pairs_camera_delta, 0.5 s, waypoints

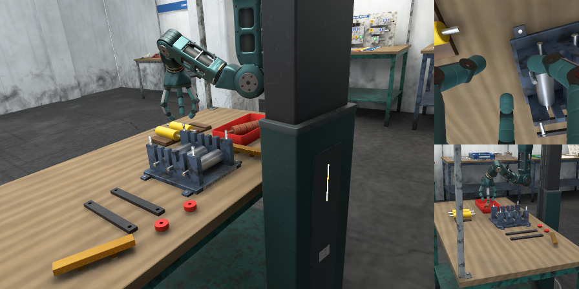R -120 -104 1042, 9 93 35, 8 35 -93, 55, tips 0 -36 153, 31 18 152, -31 18 152. Base. Camera 411, -9 -93 -36

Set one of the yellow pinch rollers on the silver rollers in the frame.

position x=-25 y=-2 z=+128 rotation rx=+3.2 ry=+30.7 rz=+11.6 grip=+1 thumb thumb_x=+0 thumb_y=-1 thumb_z=+0 index index_x=+0 index_y=+0 index_z=+0 middle middle_x=-1 middle_y=+0 middle_z=+0 | base forward=+0 left=+0 turn_left=+0.0
